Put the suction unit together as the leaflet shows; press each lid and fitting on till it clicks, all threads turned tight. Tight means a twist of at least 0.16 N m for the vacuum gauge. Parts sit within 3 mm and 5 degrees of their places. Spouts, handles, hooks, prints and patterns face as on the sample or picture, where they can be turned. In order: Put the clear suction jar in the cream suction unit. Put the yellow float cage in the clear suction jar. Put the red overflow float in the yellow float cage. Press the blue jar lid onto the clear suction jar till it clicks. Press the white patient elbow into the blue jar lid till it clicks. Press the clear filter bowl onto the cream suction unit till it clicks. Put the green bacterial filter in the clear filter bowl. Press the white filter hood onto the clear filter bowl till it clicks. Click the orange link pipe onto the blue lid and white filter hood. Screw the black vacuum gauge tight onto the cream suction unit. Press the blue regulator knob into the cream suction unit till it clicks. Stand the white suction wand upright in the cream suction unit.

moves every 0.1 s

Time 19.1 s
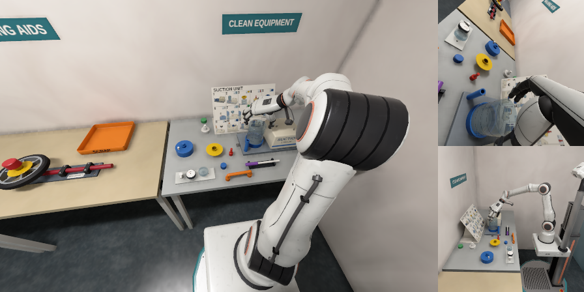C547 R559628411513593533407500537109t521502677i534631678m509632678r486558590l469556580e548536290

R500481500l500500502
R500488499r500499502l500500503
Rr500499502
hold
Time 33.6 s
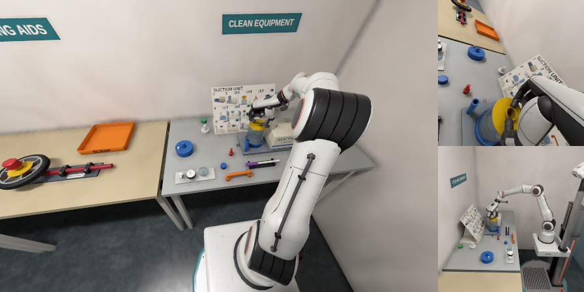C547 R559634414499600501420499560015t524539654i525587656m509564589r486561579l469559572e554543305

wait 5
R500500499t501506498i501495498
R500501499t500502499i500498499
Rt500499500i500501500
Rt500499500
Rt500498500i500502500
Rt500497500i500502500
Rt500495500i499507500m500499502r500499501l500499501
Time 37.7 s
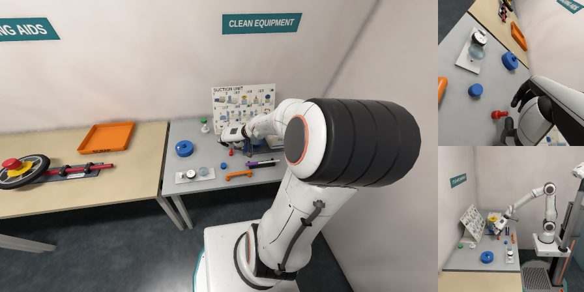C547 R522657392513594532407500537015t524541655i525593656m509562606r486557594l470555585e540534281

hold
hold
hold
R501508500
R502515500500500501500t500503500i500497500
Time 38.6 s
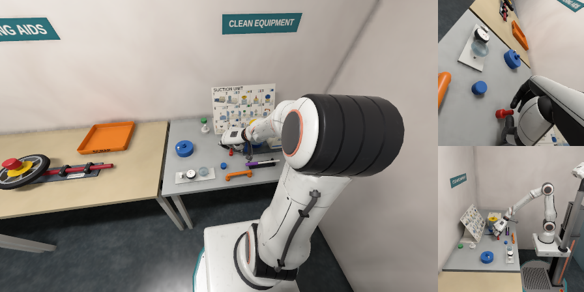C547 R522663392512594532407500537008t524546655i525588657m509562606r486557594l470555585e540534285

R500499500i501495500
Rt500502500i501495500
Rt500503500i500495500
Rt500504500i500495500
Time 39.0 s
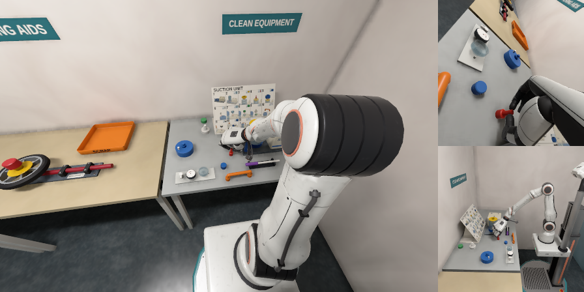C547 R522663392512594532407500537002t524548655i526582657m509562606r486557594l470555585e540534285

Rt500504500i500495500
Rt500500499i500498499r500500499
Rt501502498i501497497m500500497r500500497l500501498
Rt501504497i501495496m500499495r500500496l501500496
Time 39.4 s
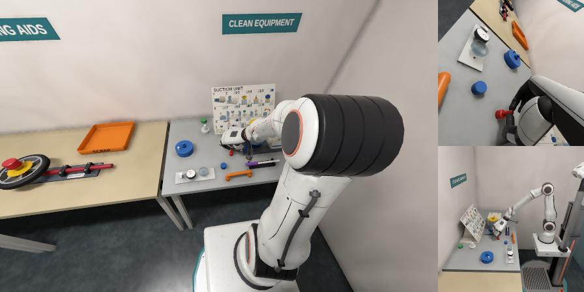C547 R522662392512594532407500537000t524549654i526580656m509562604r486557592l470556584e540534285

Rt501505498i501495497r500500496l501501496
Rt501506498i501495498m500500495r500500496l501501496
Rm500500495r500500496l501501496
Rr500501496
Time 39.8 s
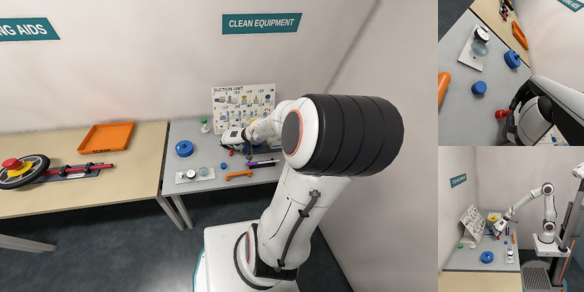C547 R522662392512594532407500537000t525550654i526580656m509561597r486557587l470557578e540534285

Rt500505498m500500496r500501496l500501497
R501499499m500500496r500501496l500501497
hold
Rm500501496r500501496l500501497
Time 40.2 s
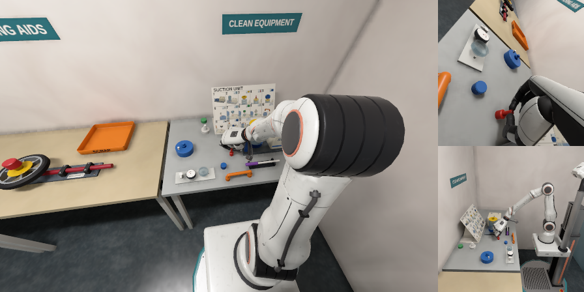C547 R522662392512594532407500537000t524550654i526580656m509561593r486557583l470558575e540534285

hold
hold
R501490499m500502498r499502499l500501499
R501478500
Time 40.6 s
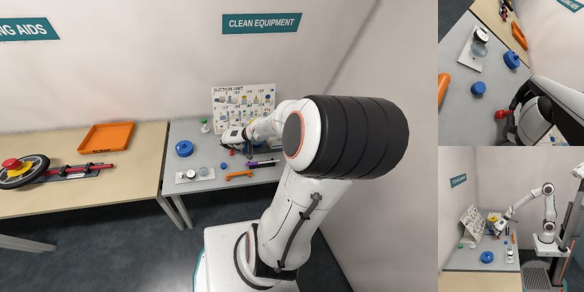C547 R522661392512594532407500537000t524550654i526580656m509563590r486559580l469559573e540534283

R503467501
R506460503t501505498r500502499
R511454506500500500500
R516451510
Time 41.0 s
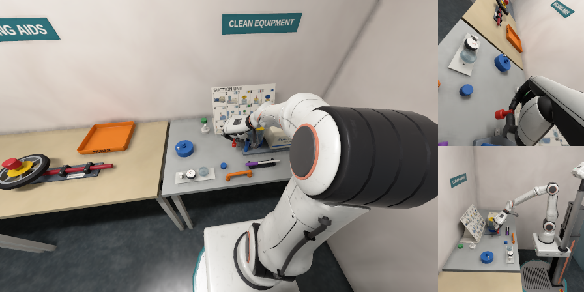C547 R525644393512594533407499537000t524550654i526580656m509564589r486561580l469560573e540533275

R521452513
R526454516
R530458519499500501500
R534463521
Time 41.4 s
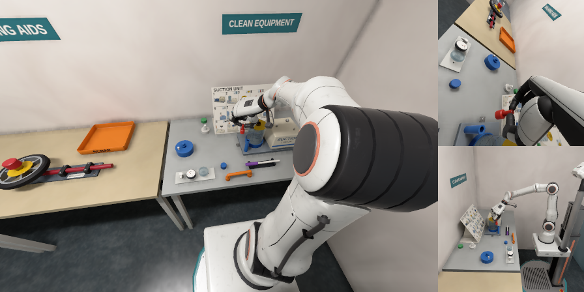C547 R537623401511594533407498537000t524550654i526580656m509564589r486561579l469560573e541533275

R538468523
R540473524
R539483524
R536493523
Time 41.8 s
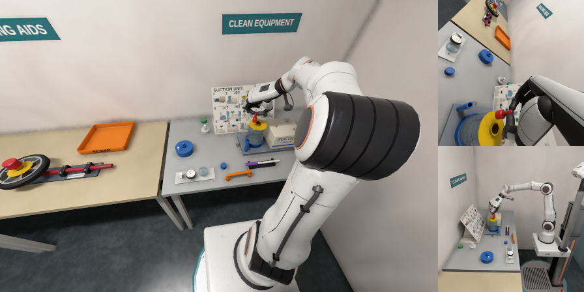C547 R553613411511594532407499537000t524550654i526580656m509564589r486561579l469560573e545535285

R526506516
R515515509
R506511503
R502503500
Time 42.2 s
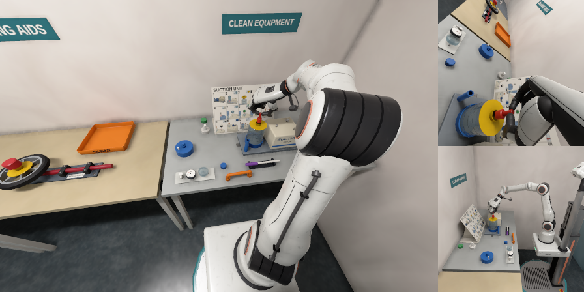C547 R559617415511594532407499537000t524550654i526580656m509564589r486561579l469560573e549537292

hold
hold
hold
R499501499
R499503499500500501500
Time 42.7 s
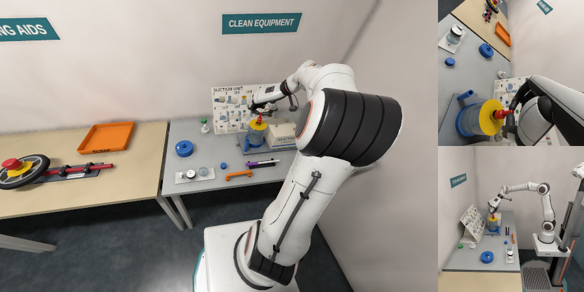C547 R559618415512594532407499537000t524550654i526580656m509564589r486561579l469560573e549537292

R499504498
R500505498
R500505499
R500505499
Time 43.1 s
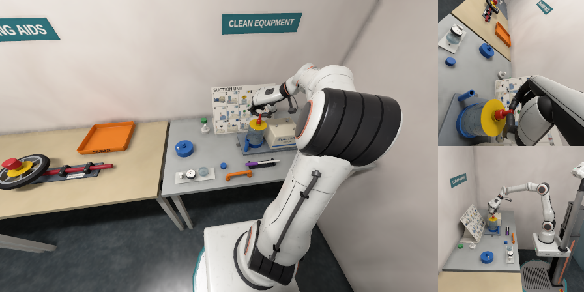C547 R559620415511594532407498537000t524550654i526580656m509564589r486561579l469560573e549537292

R500504499
R500504499
R500505499
R500505499
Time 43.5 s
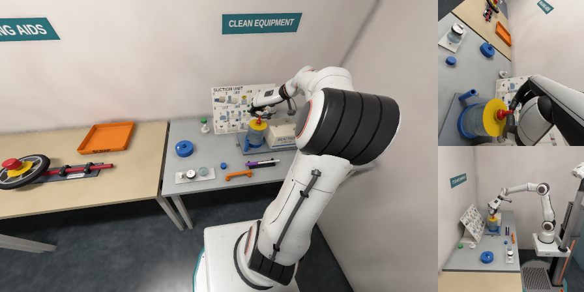C547 R559622415511594532407498537000t524550654i526580656m509564589r486561579l469560573e549537293

R500505499
R500505499
R500505499
R500504499
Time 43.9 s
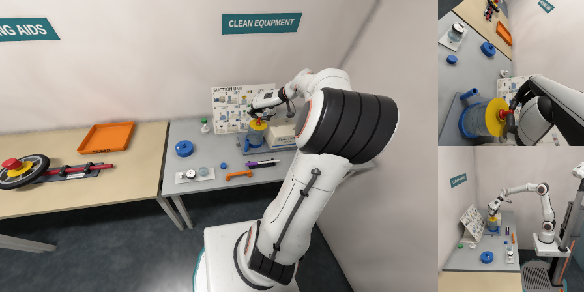C547 R559624415511594532407498537000t524550654i526580656m509564589r486561579l469560573e550538293

R500504498
R500504499
R500504499
R500505499
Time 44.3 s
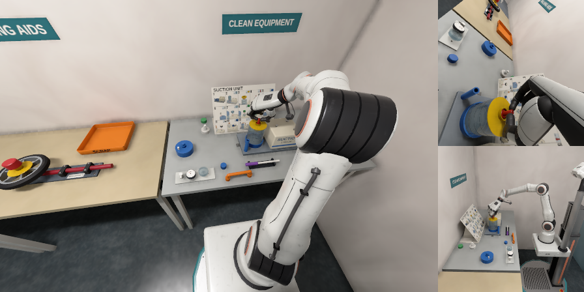C547 R559627415511594532407498537000t524550654i526580656m509564589r486561579l469560573e550538294

R499504499
R500504499
R500505499
R500505499
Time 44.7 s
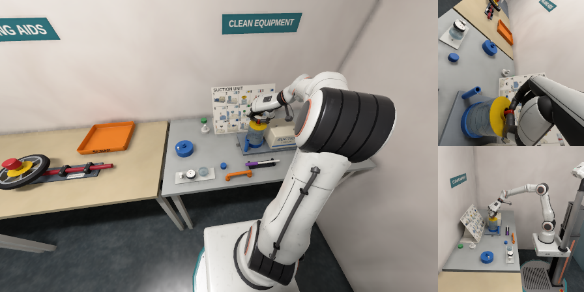C547 R559629415511594532407498537000t524550654i526580656m509564589r486561579l469560573e550538294

R500504499
R500499499
hold
hold
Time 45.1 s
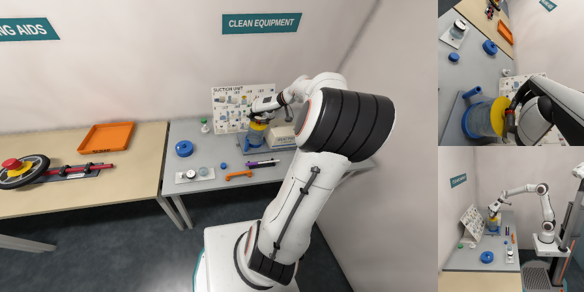C547 R559630415511594532407498537000t524550654i526580656m509564589r486561579l469560573e550538295

hold
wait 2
R500500499t502504499
Rt501502499i500498499
R500501499t499500500i500501500
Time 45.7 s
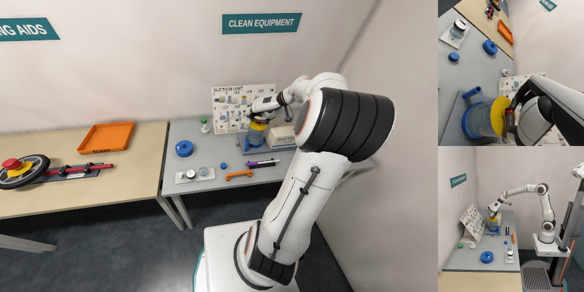C547 R559630415511594532407498537001t525550654i526580656m509564589r486561579l469560573e550538295

Rt499499500
Rt500498500i500502500
Rt501498499i500503500
Rt500496500i499505501
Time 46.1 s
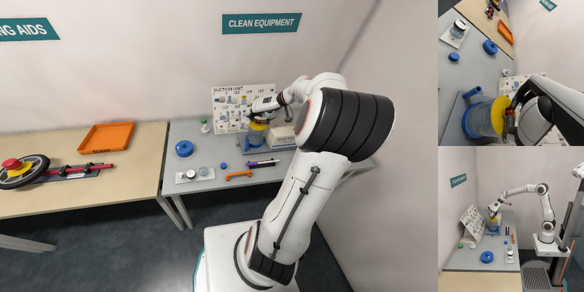C547 R559630415511594532407498537004t524548654i526582655m509564589r486561579l469560573e550538295

R500499499t500496500i499505501
R500494499i499505501
R500488499
R500485499t500501500i500502500m500499505r500498503l501498503
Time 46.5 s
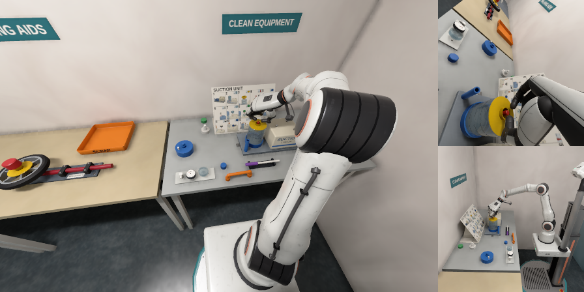C547 R559628415511594532407498537010t524544654i525587656m509564589r486561579l469560573e550538294

R499485499m500499508r500496505l500498503
R499490499m500499508r500497509l501497508
R500496499m500500509r500499506l500499505
Rm500499508r500500504
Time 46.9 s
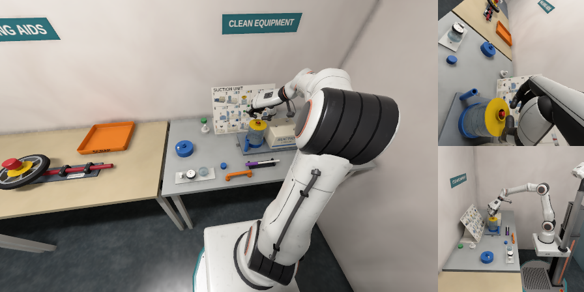C547 R559624415511594532407498537008t524545654i525588656m509562600r486558588l469556580e549538293

Rt500500501r500500503l501500502
Ri499500501m499500502l501500502
Rt500496506i499506508m499501505
Rt500480517i497525519m498507531r500500501l500499502
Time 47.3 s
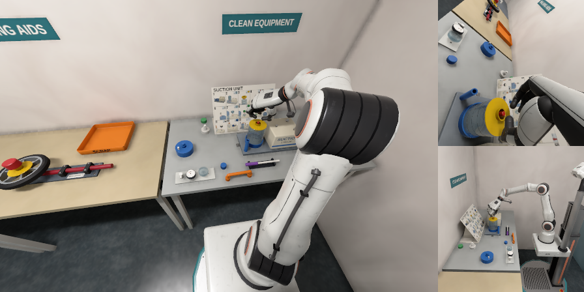C547 R559624415511594532407498537013t524543658i524592662m508562607r486557591l469556582e549538293

Rt501462522i504546520m497538562r500500502
Rt500449515i507548511m499571564r500500503l500500502
Rt498459504i508529503m501572540l501500502
Rt497477497i506513498m503551511
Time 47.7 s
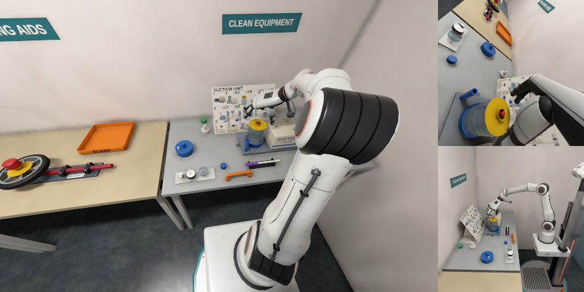C547 R559624415511594532407498537121t524493678i530644678m507626677r486557593l469556584e549538293

Ri504505499m502524501
hold
hold
R499498499t499501501i500501500m500499500
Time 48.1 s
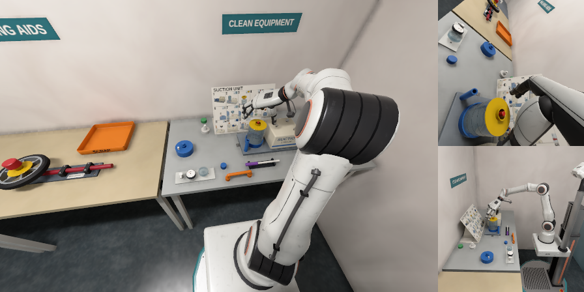C547 R559624415511594532407498537136t522485675i534647678m509649678r486557594l470555585e549538293

R494492498500499500500t500509502i500496500m500494500
R487486497500498500500m500490500
R476487495500497500500t500507501i500496500m500495500
R465492494500496500500i500496500m500495500
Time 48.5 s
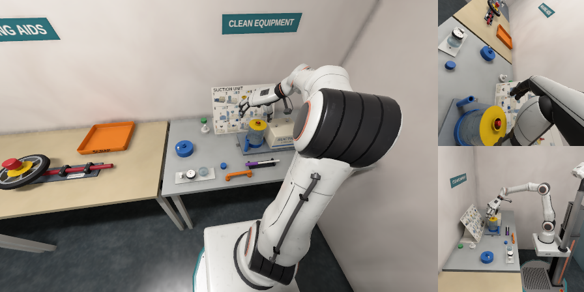C547 R551620414510594532406498534126t522494677i534641678m509641678r486557594l470555585e548537291

R455497492501495500500t499503500i500498500m500499500r500500499l500500499
R450501491501494500500t499500500i500499500m500498500r500499500l501500500
R448505490500493500500t500502500i500499500m500499500r500500499l500500499
R448508490500493500500t500499500i500499500r500500501l500500501
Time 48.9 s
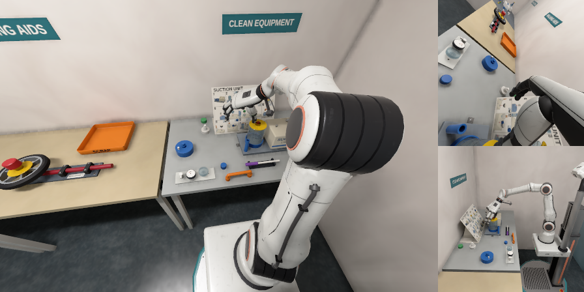C547 R530621410508594533403499525122t521496677i534639678m509639678r486557593l470555584e543535287

R450509491500493501500
R451510491500492501500
R450512491500491501500
R450513490501491501500
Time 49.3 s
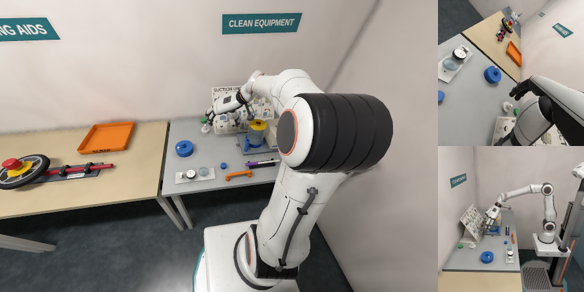C547 R510625407505594534401499515123t521494677i534638678m509639678r486557594l470555585e539535286

R451514491501492501500
R451515491500492501500
R452516491500492501500
R452517491500492501500
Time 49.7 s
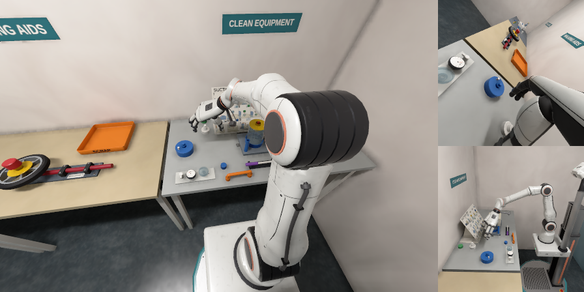C547 R486633403500594534400500502123t521494677i534638678m509639678r486557594l470555585e535536289

R452518491501492501500
R453519492501492501500
R453520492500493501500
R455522492500493501500
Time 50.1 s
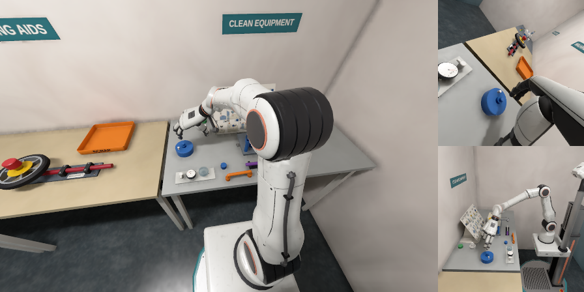C547 R465642399497594534400501491123t521494677i534638678m509639678r486557594l470555585e530538295

R460524493501494501500
R467524494501495501500
R476522496
R485519498501498501500
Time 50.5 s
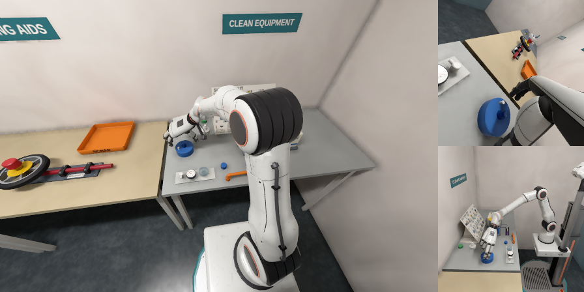C547 R452652397496594534401501485123t521494677i534638678m509639678r486557594l470555585e524541301

R494511499
R500503499500499501500
hold
R502498500500500501500
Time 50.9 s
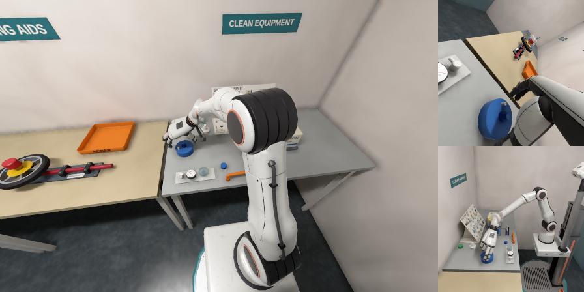C547 R451654397495594534401500484123t521494677i534638678m509639678r486557594l470555585e522542302

hold
R501501499
R502510499500498501500
R504519500500496501500
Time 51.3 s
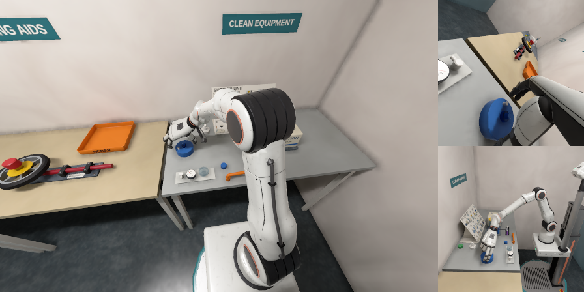C547 R451657397493594534402500482123t521494677i534638678m509639678r486557594l470555585e522543303

R504523501
R502520500t500502500i500498500m500497500
R500512499t500504500i500495500m500495500
R501505499
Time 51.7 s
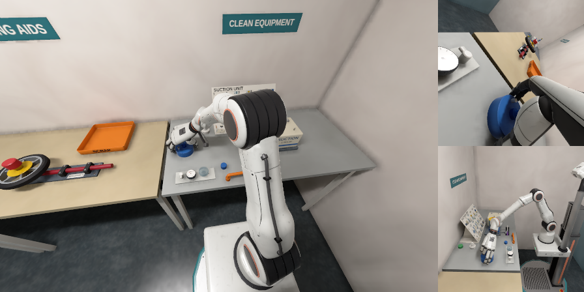C547 R451665397492594534402499480116t521497677i533635678m509635678r486557594l470555585e521546308

Rt500504500i500496500m500495500
Rt500503500i500496500m500495500
Rt500503500i500496500m500495500
Rt500503500i500496500m500495500
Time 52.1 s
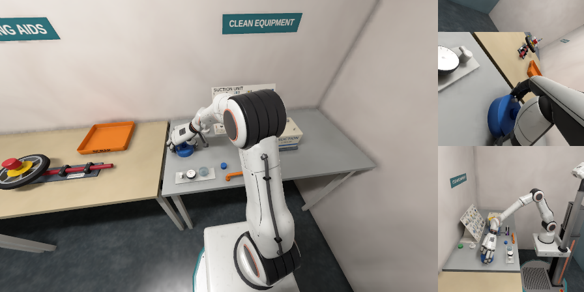C547 R451665397492594534402499480108t521501677i533630678m509630678r486557594l470555585e521546308

Rt500503500i500495500m500495500
Rt500503500i500495500m500495500
Rt500499500i501500500m501500500
Rt500514501i500495501m500495500r500500497l500500498
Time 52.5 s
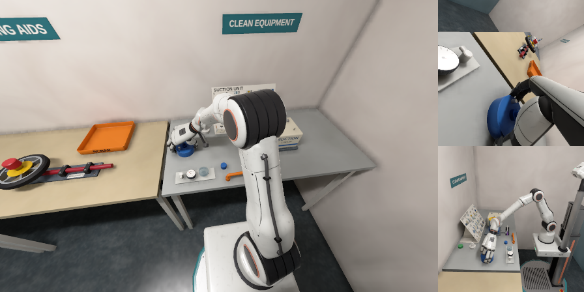C547 R451665397492594534402499480104t521501677i534627678m509627678r486557594l470555585e521546308

Rt501529500i499488501m500488499r500500496l501500496
Rt502540498i498481500m499482498r500500496
Rm500481497r500500496l501501496
Rt502538497i499480499m500480497r500500496l501501496
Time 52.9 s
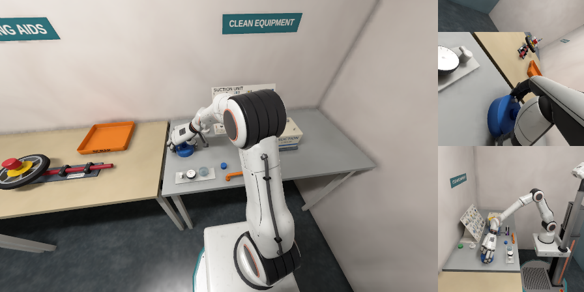C547 R451665397492594534402499480100t521505677i534627678m509626678r486557589l470556580e521546308

Rr500500496
Rm500481497r500501496l500501497
Rr500501496l500501497
R501498498
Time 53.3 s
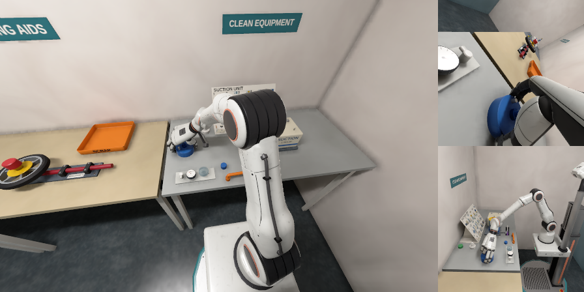C547 R451665397493594534402499480100t521505677i534626678m509626678r487558584l470557576e521546308

Ri498481500r499501496l500501497
hold
hold
R504490500r500502498l500501498
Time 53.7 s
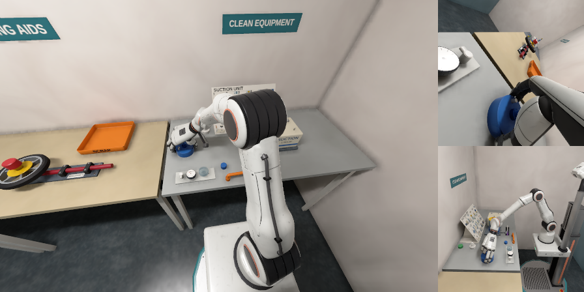C547 R451665397493594534402499480100t521505677i534626678m509626678r486558581l469558573e521545308

R509481500500501500500
R519474502500503500500
R529474503500504500500
R537472504500505500500
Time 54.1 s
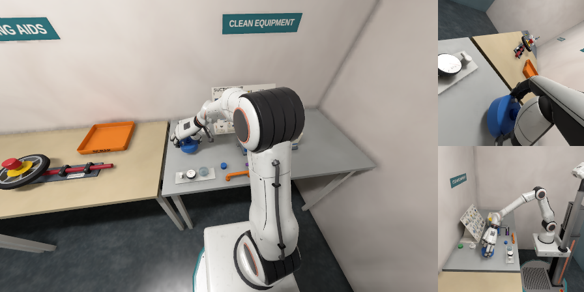C547 R461654398494594535401499485100t521505677i534626678m509626678r486560580l469559572e525542302

R542470505500505500500r499501499
R544470506499506499500
R545471506499507499500
R546471506499508499500
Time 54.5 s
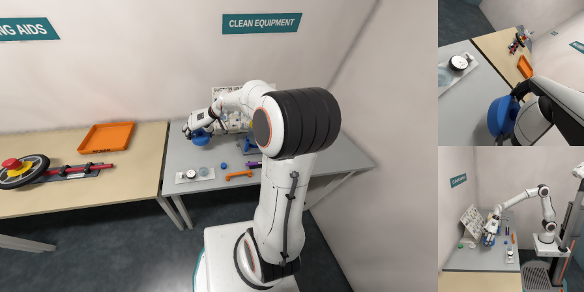C547 R479642401497594535400499494100t521505677i534626678m509626678r485561579l469559572e532538295

R546472505499508499500
R547473506500508499500
R548473507500509499500
R548474507499509499500
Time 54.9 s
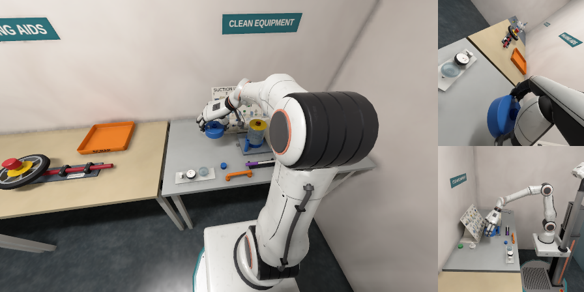C547 R497632404500594535400499504100t521505677i534626678m509626678r485561579l469559572e537535288

R547475506499508499500
R548476506500508499500
R549476507500509499500
R549477507499509499500
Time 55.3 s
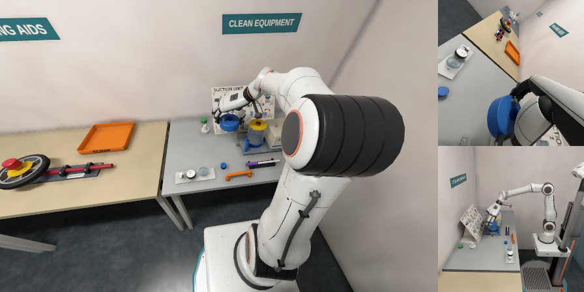C547 R520621407505594534402499518100t521505677i534626678m509626678r485561579l469559572e540534284

R549479507499508499500
R550482506500508499500
R550483506500507499500
R551486507500507499500
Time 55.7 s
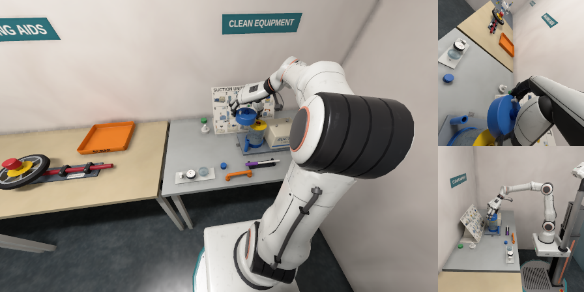C547 R539614410508594533404499528100t521505677i534626678m509626678r485561579l469559572e544535285

R550493507500506499500
R543507506499505499500
R531519504499504499500
R518524502500503499500
